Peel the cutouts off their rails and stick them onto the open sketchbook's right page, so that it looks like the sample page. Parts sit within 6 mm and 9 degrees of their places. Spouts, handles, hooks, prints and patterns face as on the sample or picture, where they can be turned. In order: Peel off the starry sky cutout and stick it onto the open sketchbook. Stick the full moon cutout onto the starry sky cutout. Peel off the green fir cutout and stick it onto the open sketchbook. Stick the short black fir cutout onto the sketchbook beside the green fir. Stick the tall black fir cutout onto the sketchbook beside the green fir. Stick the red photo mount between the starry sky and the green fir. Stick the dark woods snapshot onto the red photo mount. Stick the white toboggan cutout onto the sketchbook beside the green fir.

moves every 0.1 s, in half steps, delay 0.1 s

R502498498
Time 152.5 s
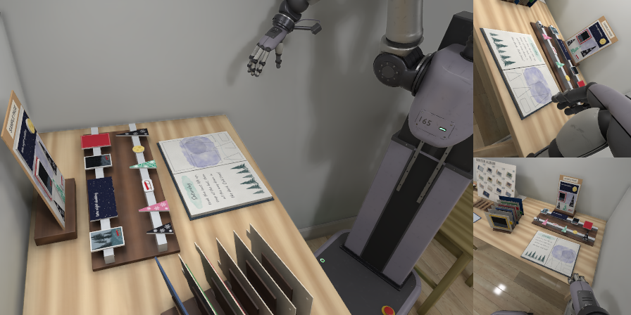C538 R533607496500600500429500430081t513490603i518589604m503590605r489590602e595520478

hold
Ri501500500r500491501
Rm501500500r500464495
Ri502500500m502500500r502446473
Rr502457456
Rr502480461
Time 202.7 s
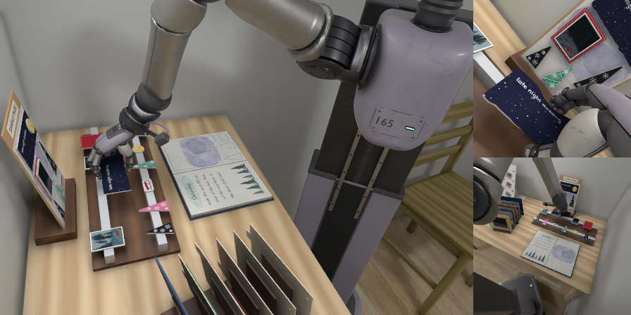C538 R446636408499600501407500464044t512511604i520568605m505566605r491534551e491527394

R578498610504496501500
R578498610504496501500
R578498610506496502500i499499500
R578498610
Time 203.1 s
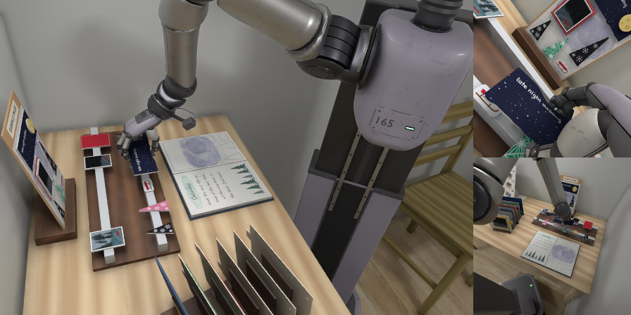C538 R457636425498600504407500463044t512511604i520568605m505566605r491534551e488529399

R577502608506498502500
R571516598
R562534585504498501500i500499500
R544544560504498501500
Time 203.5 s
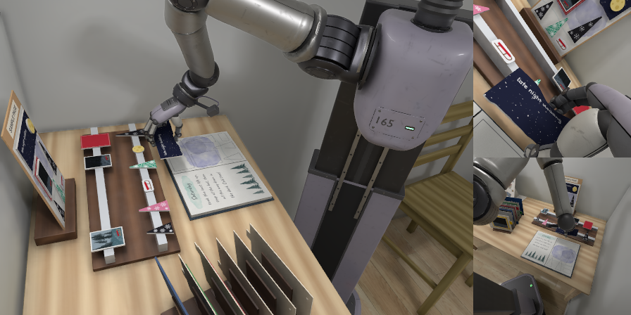C538 R469637442497600506408500461044t512511604i519568605m505566605r491534551e484535406

R526544534
R513530514i501498500
hold
hold
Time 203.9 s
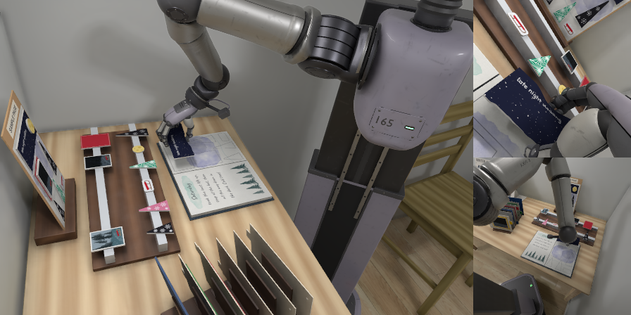C538 R474643450497600507408500461043t512511604i520567605m505566605r491534551e481542415

Ri500499500
hold
hold
R501502498t500498500i500504500m500504500r500500502
R501506498t500497500r500499503
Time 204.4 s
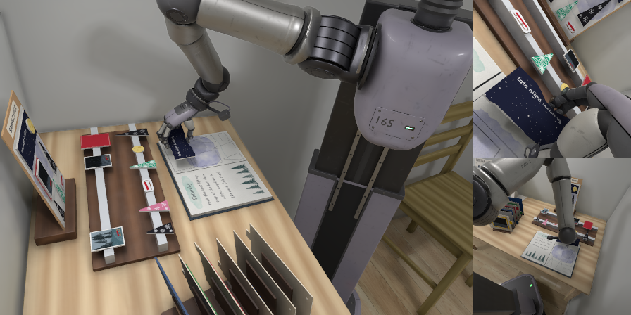C538 R474644450497600508408500461043t512511604i520567605m505566605r491534551e481542415

R501512498501500502500t500496500i499504500m500504501
R501516498501502502500t501497500i499502500r500500502
R501520498
R501522498502502501500t501500500i500499500r500500501
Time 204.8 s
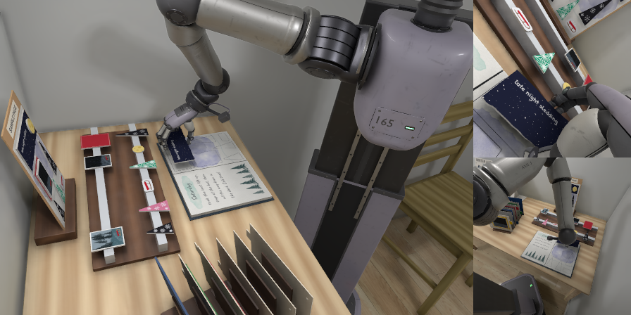C538 R474645450496600508408500461052t512507604i520572605m505571605r491534554e480543416

R500522500502502501500t500501500
R500520500502502501500
R500514500
R502510499502502501500
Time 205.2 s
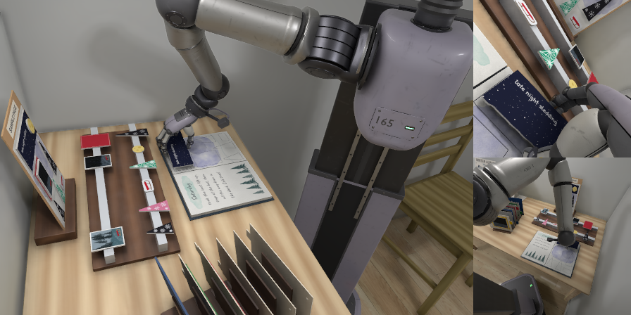C538 R474649450496600509408500462052t513507604i520571605m505571606r491534555e480545418

hold
hold
hold
hold
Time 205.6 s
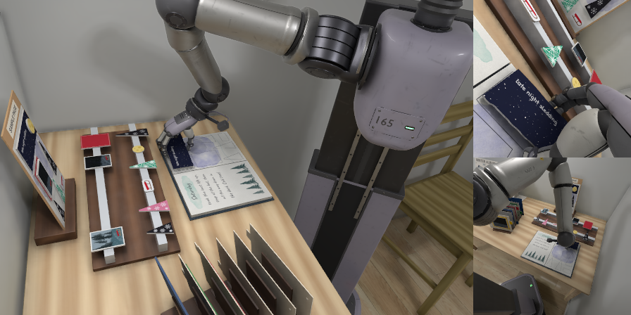C538 R474650450496599510407500463052t513507604i520571605m505571606r491534555e480546419

hold
hold
R502500499504498501500
R502502499505496503500
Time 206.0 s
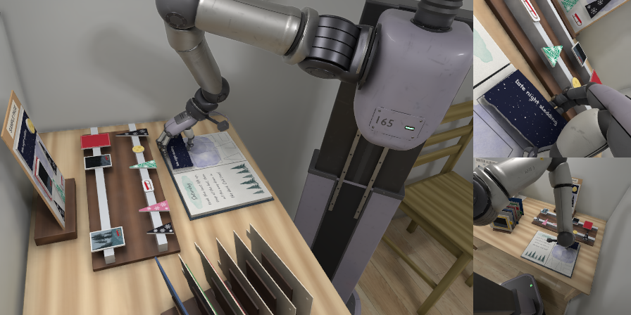C538 R474650450496599510407500463052t513507604i520571605m505571606r491534555e480546419

R502502499507496504500
R502502499507496504500
R502500499
hold
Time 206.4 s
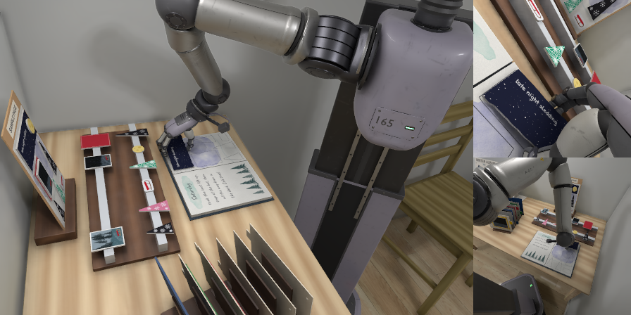C538 R474651450494599513408499461052t513507604i520571605m505571606r491534555e480546419

hold
hold
Rt500496500i500504500m500504500
Rt500494500i500507500m500506500
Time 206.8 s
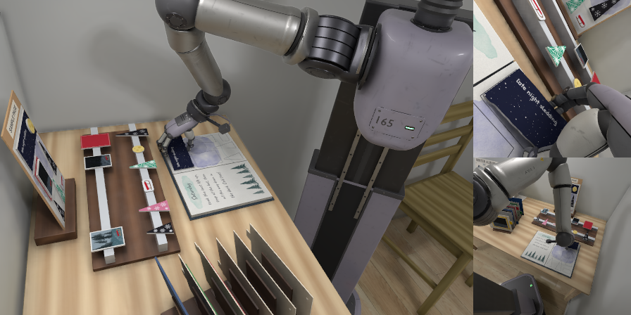C538 R474651450494599514408500460052t513507604i520571605m505571606r491534555e480546419

hold
Rt500497500i500503500
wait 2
R502494499
R502490499
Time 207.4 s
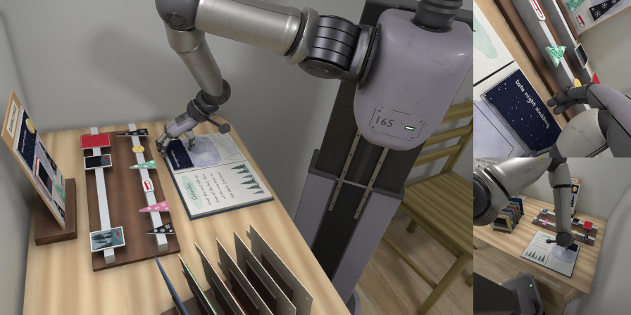C538 R474651450494599514408500460064t513501604i520578605m505577605r491534555e480546419

R502486499
R501486498
R500488500
hold
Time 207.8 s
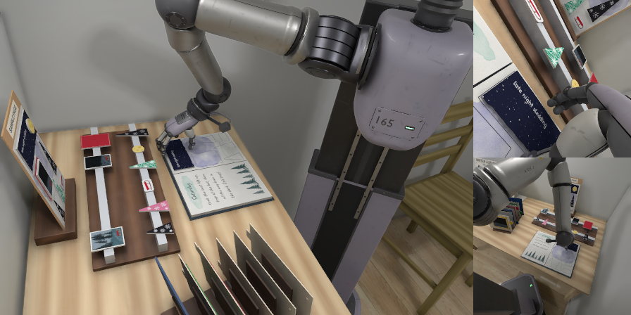C538 R474649450493599514408499460064t513501604i520578605m505577605r491534555e480545418

hold
R502498499
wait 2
R501498496t500510500i500492500m500492500
R502498492498500499500t500513500i500489500m500488500
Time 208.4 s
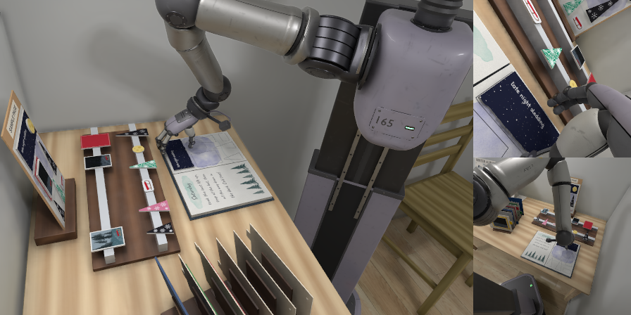C538 R474649450494599514408500460064t513501604i520578605m505577605r491534555e480545417

R503500488t500513500i500489500m500488500
R504500485496500499500t500511500i500489500m500488500
R505500483495500497500t500510500i500488500m500487500
R505500483495500497500t500509500i500487500m500489500
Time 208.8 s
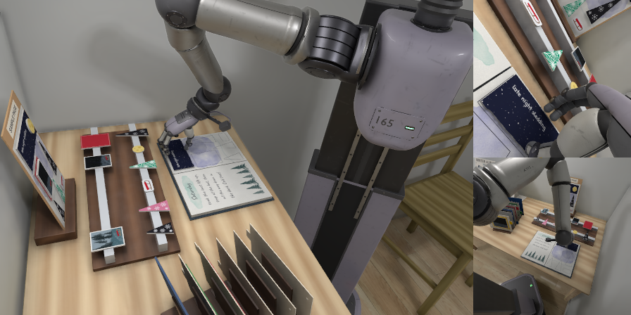C538 R474649448494599513408499460037t513515604i520565606m505563606r491534555e480545417

R505500483495500497500t500508500i500494500m500494500
R505500481494500498500t500503500i500495500m500497500
R505498481494500498500t500503500
R507498481492500498500t500502499i500496499m500497499
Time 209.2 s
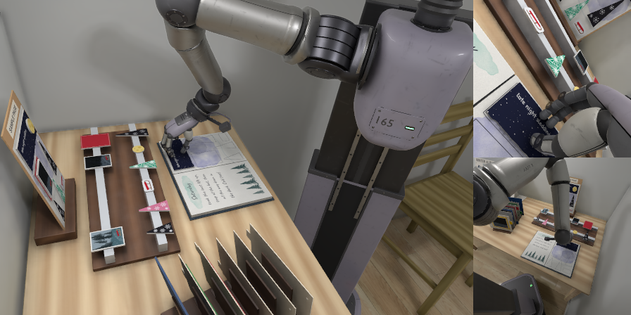C538 R475649446496599510408500460017t513524605i520554606m505553606r491534555e480544417

R507500483t500507498i499496498m500496498r500500498
R507500483495502497500t500501500i500501500m500500499r500500501
R505500483495502497500i500502501r500500501
R505500481493500496500m500502501r500500501
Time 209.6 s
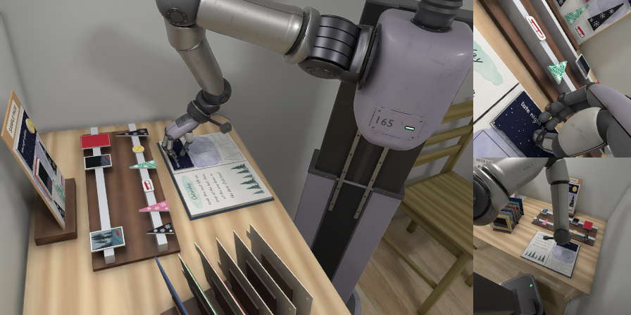C538 R476649443497600507408500461009t513529603i519550604m505550604r491534554e480544416

R505500481492500498500
R505500481494500498500
R505500483494500498500
R505500483494500498500
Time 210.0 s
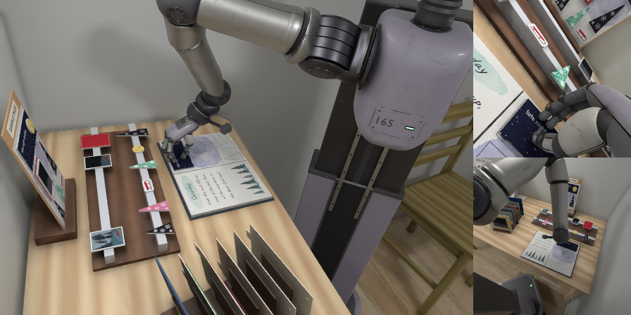C538 R476649440498600503408500461013t513527604i520552606m505552605r491534556e480543416

R504498486
R503500488496500499500
R502504492
R503510497
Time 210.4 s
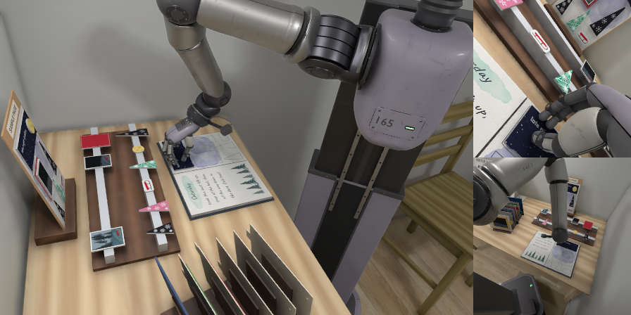C538 R477649438499600500408499461013t513527604i520552606m505552605r491534556e480543416

R502510499
hold
R502498499
R500492506
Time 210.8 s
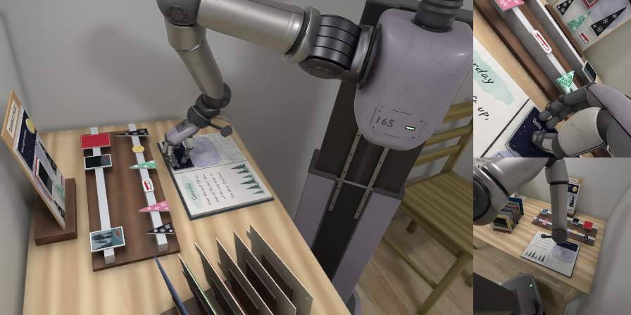C538 R477650438499600500408499461013t513527604i520552606m505552605r491534556e480543417

R497490543
R492490577
R494496577
R494502552
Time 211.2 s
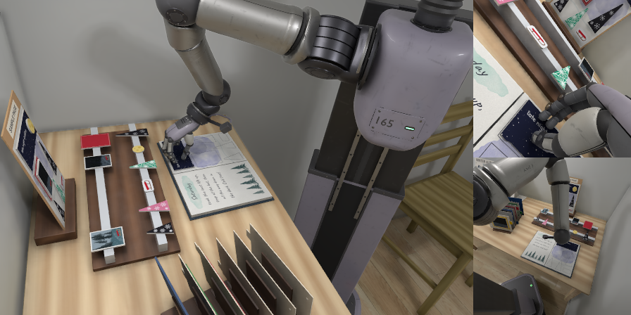C538 R476649442499600500408499461013t513527604i520552606m505552605r491534556e480544418

R498508522
R501510504
R502508499
hold
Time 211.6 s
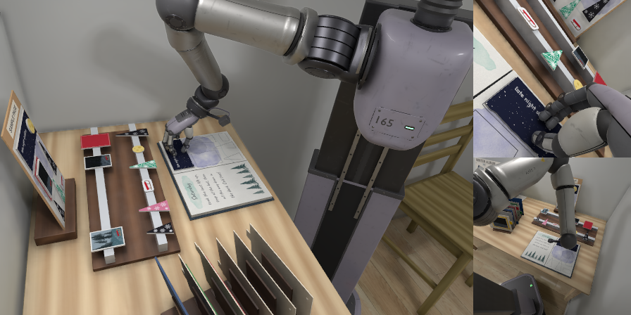C538 R475650449499600500408499461013t513527604i520552606m505552605r491534556e480547421

R501498498
R497492505
R475490533i501500499
R453490560
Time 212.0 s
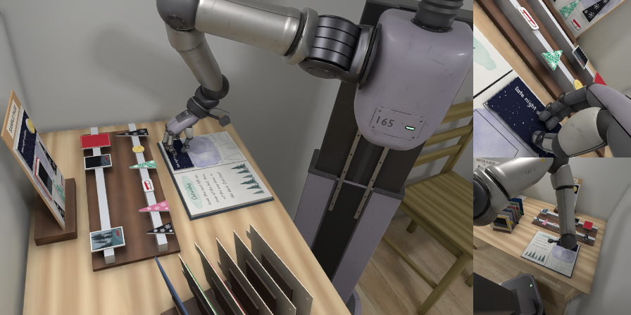C538 R475650449499600500408499461013t513527604i520552606m505552605r491534556e480547421

R455494558
R470502542
R487508517i500500501
R497512505
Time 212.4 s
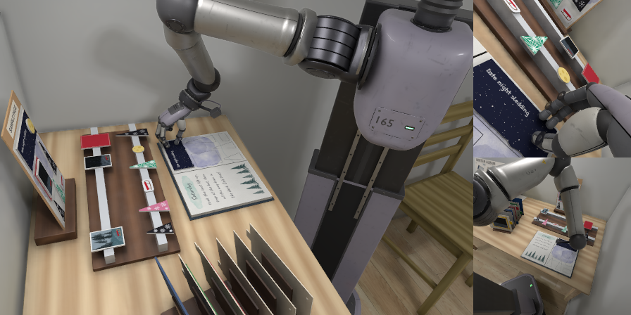C538 R469649457500600500408499461013t513526604i520552605m505552605r491534556e479549423

hold
hold
R501498498i499500500
R501492498
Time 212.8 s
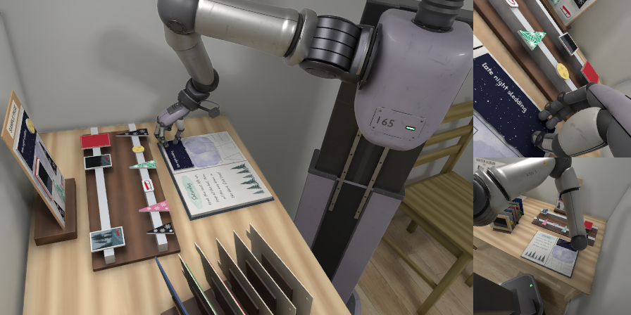C538 R469650458499600500408499461013t513526604i521552606m505552605r491534556e479550424

R501486498
R501484498
R502486499
hold
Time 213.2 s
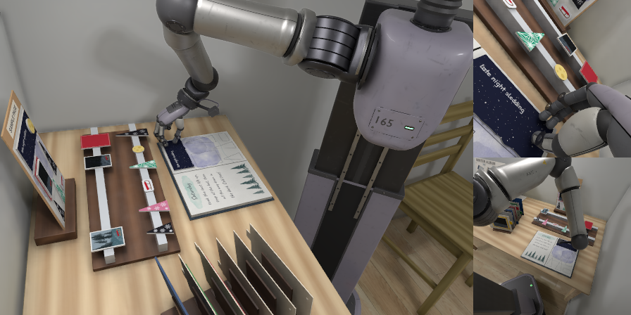C538 R468649458499600500408499461013t513526604i520552606m505552605r491534556e479549423

hold
hold
R497478495t500496500i500504500m500504500e503484490
R490458489500502500500t500487500i500512500m500513500
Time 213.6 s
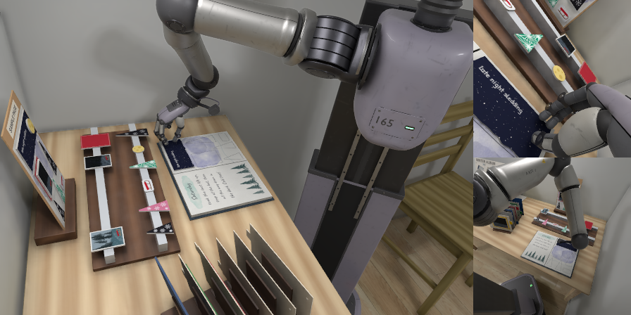C538 R469648458499600500408500461014t513526604i520553606m505552605r491534556e479549423

R465444470500504500500i500512500m500513500
R438444452500506500500t500491500
R416460436
R409476430500506500500
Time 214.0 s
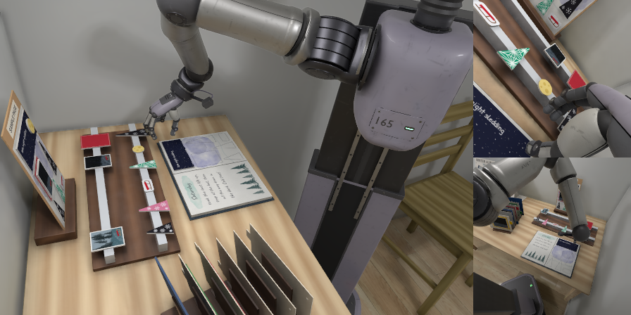C538 R463641453500600500407500463038t513514604i520565606m505565605r491534556e480544417

R421488439
R440494455
R464496472
hold
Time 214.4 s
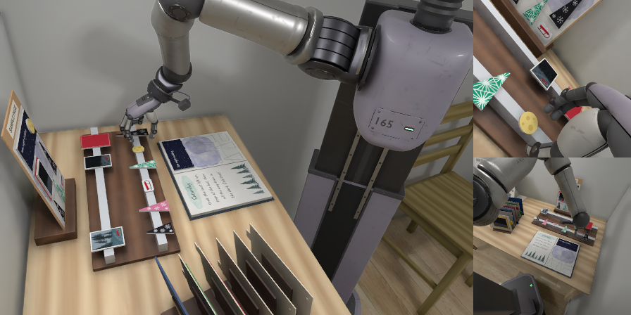C538 R451639445500600500406500465040t513513604i520565606m505566605r491534556e482539410

hold
hold
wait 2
R502506501
R502512501
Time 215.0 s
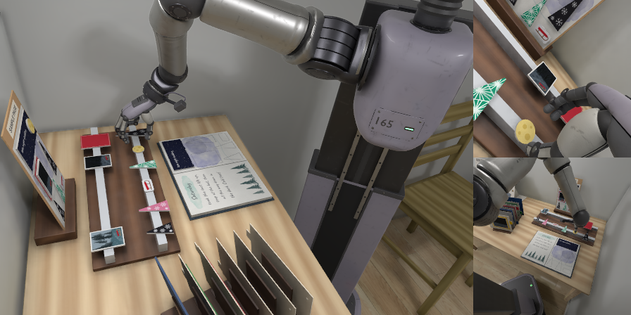C538 R449639443500600500406500465040t513513604i520565606m505566605r491534556e482538409

R502522501
R502530501
R502534501
R502536499502502501500
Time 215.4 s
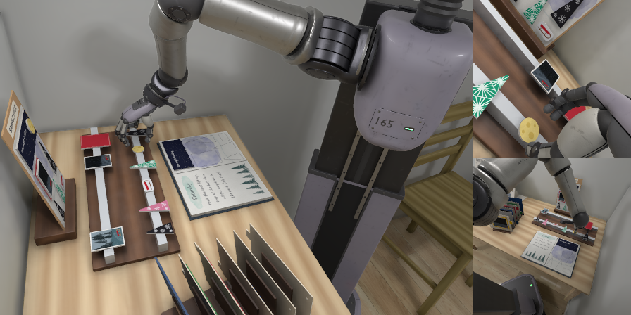C538 R449642444500600500406500465040t513513604i520565606m505566605r491534556e482540410

R502530499
R502520499
R502512501500500500500
hold
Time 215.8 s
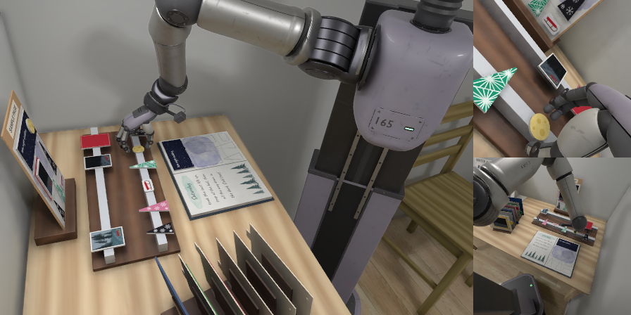C538 R449647444500600500406500466040t513513604i520565606m505566605r491534556e481543413

hold
hold
hold
R502498499t500510500i500491500m500491500
Rt500503500i500498500m500499500
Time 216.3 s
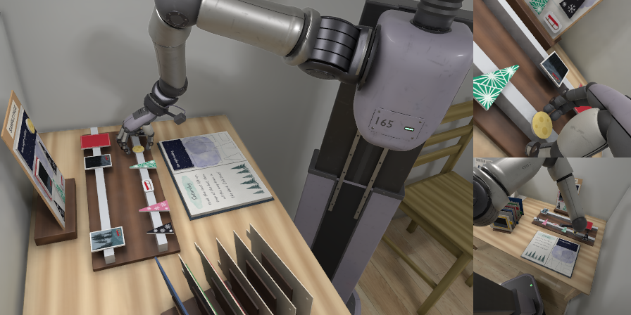C538 R449647444500600500406500465039t513513604i520565606m505565605r491534556e481543413

R503498497t500508499i500496499m500497499r500500499
Rt500505500i500494500m500495500r501500500
Rt500504500i500495500m500495500r500500501
Rt500498500i500498500m500496500
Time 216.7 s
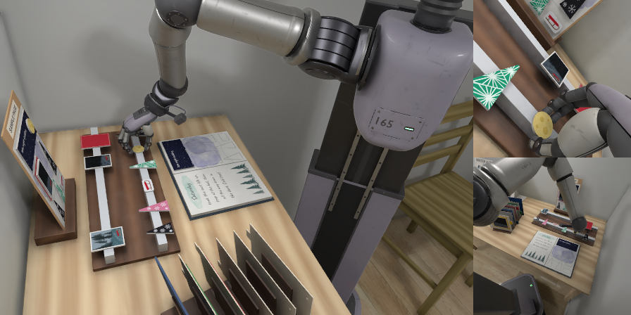C538 R450647444500600500406500465026t512520605i520558606m505559605r492534555e481543413

Rt500502499i500497499m500500499
Rt501507499i500495499m500498499r500500498
Rt501512498i500494499m500497499
Rr500500497
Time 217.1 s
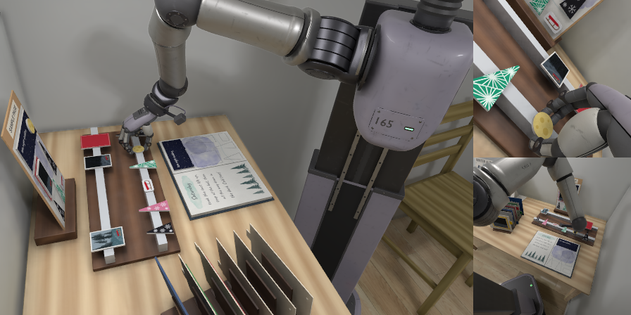C538 R449647444500600500406500465024t512520604i520557606m505556604r492534555e481543413

Ri499493498m500497499
R501496498r500500498
Rr500500498
Rr500500498
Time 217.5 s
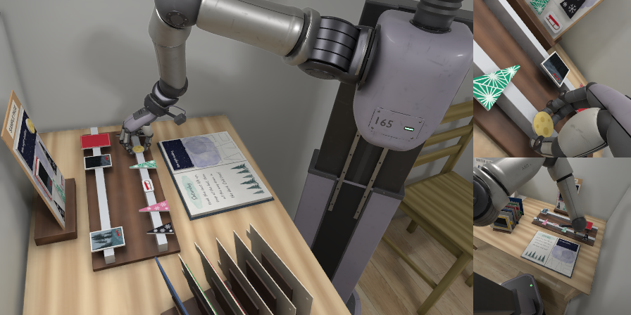C538 R449648444500600500406500465022t512522605i520556605m505555604r492534552e481543413

hold
Rt501511498i499494499m500498500r500500498
hold
hold
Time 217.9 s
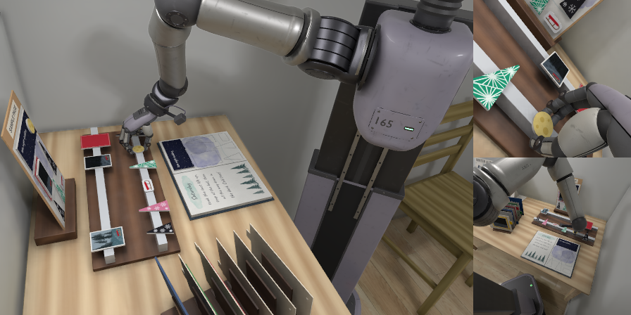C538 R449648444500600500406500465022t512522605i520556605m505555604r492534550e481543413

Rr500501498
Rt502507498i499495499m500499500
hold
R501494498r500501499
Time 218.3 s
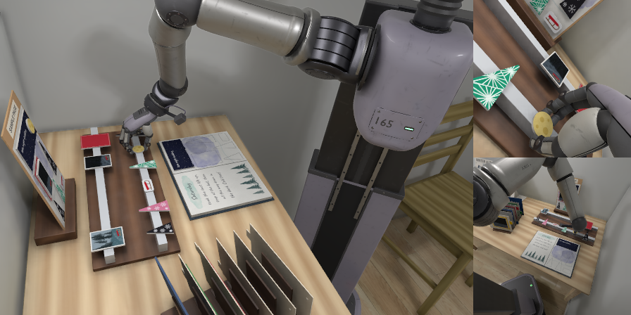C538 R449647444500600500406500465022t512521605i520557606m505555605r492535548e481543413

Rr500501500
R502492499
R502492499
hold
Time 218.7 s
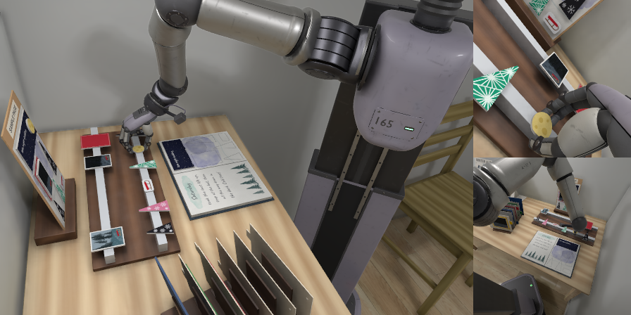C538 R449647444500600500406500465023t513521605i520557606m505555605r492536548e481543413

hold
hold
hold
Rt501509498m500497498
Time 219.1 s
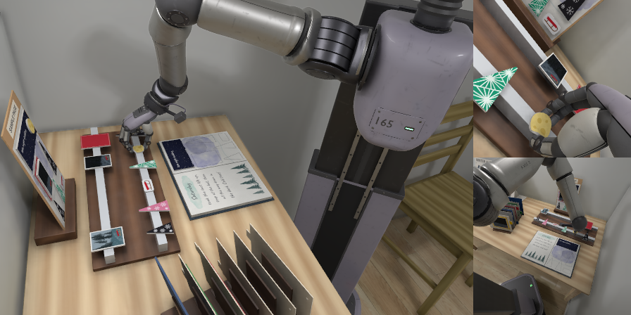C538 R449646444500600500406500465022t513522604i520557606m505556605r492536548e481543413

Rt501512497i499493498m500496498
R502498499t501513497r500500499
R502496499t501515496i499491497m500495498
R501496498t502516496i499490498m499494498r500501499
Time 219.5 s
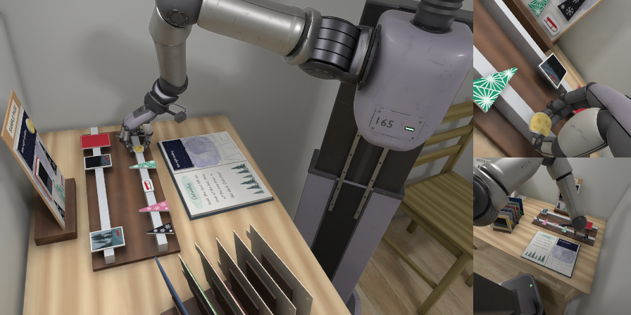C538 R450646444499600500406500465018t512525604i519556605m505554604r492536548e481543413

R501496498t502515495i499490497m499493497
R501496498
R501494498t501510497i500492498m500496499
R501492498t501507498i500494499m500498500
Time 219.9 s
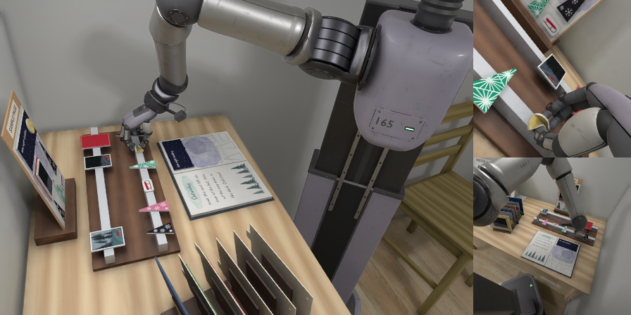C538 R450645444500600500406500465009t513530603i519551604m505550602r492537547e481542412

R501490498t501505499i500496499m500499500
R502488499t500502500i500498500m500501501
R502484499t499500500i500499500m500502501
R502478499t499499500i500500499r500499501
